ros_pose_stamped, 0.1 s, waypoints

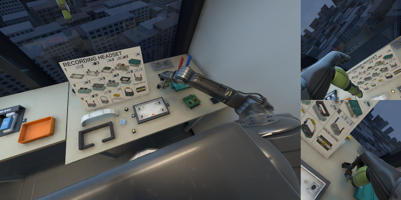R 480 -258 79, 6 0 -100, 99 13 6, 6, tips 15 31 124, 16 60 126, 7 45 65, -10 41 57, -22 41 52. L 523 61 500, 0 0 -100, -100 0 0, 96, tips 15 12 123, 21 -106 124, 4 -106 125, -13 -107 122, -28 -104 102. Base. Head -20 58. Camera 88 -25 622, 50 -18 -85, -34 -94 0
right_pose: {position: {x: 0.4800, y: -0.2583, z: 0.0793}, orientation: {x: 0.658, y: 0.753, z: 0.020, w: 0.022}}
right_gripper: {position: 0.0062}
right_thumb: {thumb_x: 0.0151, thumb_y: 0.0310, thumb_z: 0.1242}
right_index: {index_x: 0.0156, index_y: 0.0596, index_z: 0.1258}
right_middle: {middle_x: 0.0067, middle_y: 0.0448, middle_z: 0.0647}
right_ring: {ring_x: -0.0104, ring_y: 0.0413, ring_z: 0.0573}
right_little: {little_x: -0.0217, little_y: 0.0412, little_z: 0.0519}
left_pose: {position: {x: 0.5234, y: 0.0613, z: 0.5004}, orientation: {x: 0.707, y: -0.707, z: -0.001, w: 0.001}}
left_gripper: {position: 0.0960}
left_thumb: {thumb_x: 0.0151, thumb_y: 0.0120, thumb_z: 0.1231}
left_index: {index_x: 0.0211, index_y: -0.1056, index_z: 0.1242}
left_middle: {middle_x: 0.0040, middle_y: -0.1062, middle_z: 0.1253}
left_ring: {ring_x: -0.0125, ring_y: -0.1069, ring_z: 0.1215}
left_little: {little_x: -0.0281, little_y: -0.1044, little_z: 0.1022}
base: {forward: 0.0000, left: 0.0000, turn_left: 0.000}
head: {pan: -0.347, tilt: 1.010}

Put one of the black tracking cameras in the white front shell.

right_pose: {position: {x: 0.4110, y: -0.2046, z: 0.0652}, orientation: {x: 0.705, y: 0.709, z: 0.015, w: 0.021}}
right_gripper: {position: 0.0000}
right_thumb: {thumb_x: 0.0162, thumb_y: 0.0390, thumb_z: 0.1225}
right_index: {index_x: 0.0167, index_y: 0.0521, index_z: 0.1237}
right_middle: {middle_x: 0.0067, middle_y: 0.0443, middle_z: 0.0649}
right_ring: {ring_x: -0.0101, ring_y: 0.0411, ring_z: 0.0576}
right_little: {little_x: -0.0209, little_y: 0.0399, little_z: 0.0531}
left_pose: {position: {x: 0.5231, y: 0.0615, z: 0.5005}, orientation: {x: 0.707, y: -0.707, z: -0.001, w: 0.000}}
base: {forward: -0.0006, left: 0.0002, turn_left: 0.000}
head: {pan: -0.336, tilt: 0.998}
